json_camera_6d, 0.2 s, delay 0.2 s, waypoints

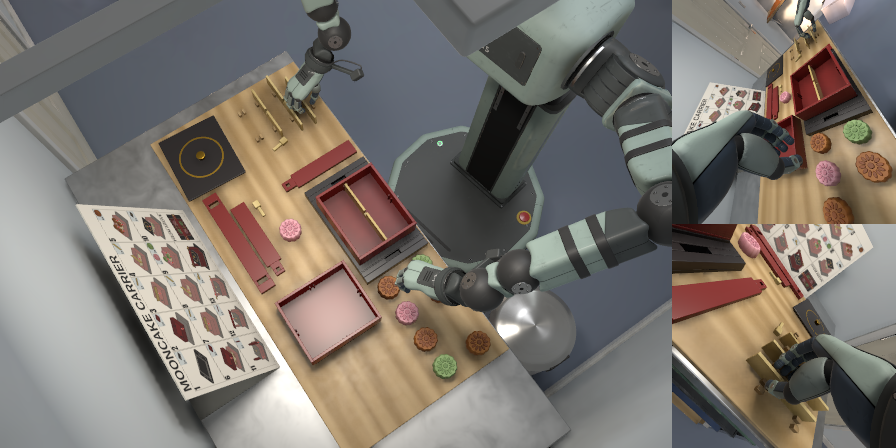R -68 -278 1480, 3 32 95, -80 57 -17, 17, tips 13 24 104, 18 55 106, 3 54 105, -10 55 102. L 159 112 1201, 3 34 94, 87 45 -19, 15, tips 13 -26 104, 18 -54 105, 3 -54 105, -10 -54 102. Base. Camera 1351, -3 -33 -94
{"right": {"position": [-0.068, -0.278, 1.480], "rotation": [0.596, 0.754, -0.276, -0.802, 0.573, -0.168], "gripper": 0.017, "thumb": [0.013, 0.024, 0.104], "index": [0.018, 0.055, 0.106], "middle": [0.003, 0.054, 0.105], "ring": [-0.010, 0.055, 0.102]}, "left": {"position": [0.159, 0.112, 1.201], "rotation": [0.484, -0.826, 0.289, 0.875, 0.446, -0.187], "gripper": 0.015, "thumb": [0.013, -0.026, 0.104], "index": [0.018, -0.054, 0.105], "middle": [0.003, -0.054, 0.105], "ring": [-0.010, -0.054, 0.102]}, "base": [0.000, 0.000, 0.000]}

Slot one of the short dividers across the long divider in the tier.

{"right": {"position": [-0.068, -0.274, 1.491], "rotation": [0.605, 0.747, -0.275, -0.796, 0.581, -0.173], "gripper": 0.017, "thumb": [0.012, 0.025, 0.104], "index": [0.018, 0.055, 0.105], "middle": [0.003, 0.055, 0.105], "ring": [-0.010, 0.055, 0.102]}, "left": {"position": [0.158, 0.111, 1.201], "rotation": [0.484, -0.826, 0.289, 0.875, 0.447, -0.187], "gripper": 0.015, "thumb": [0.013, -0.025, 0.104], "index": [0.018, -0.054, 0.105], "middle": [0.003, -0.054, 0.105], "ring": [-0.010, -0.054, 0.102]}, "base": [0.000, 0.000, 0.000]}
